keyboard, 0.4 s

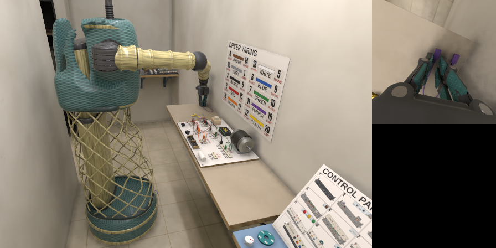R 164 719 1828, 2 100 -6, 94 0 35, 17. Base. Camera 1589, 2 45 90, 100 -3 0

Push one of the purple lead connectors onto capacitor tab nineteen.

> r1 x8
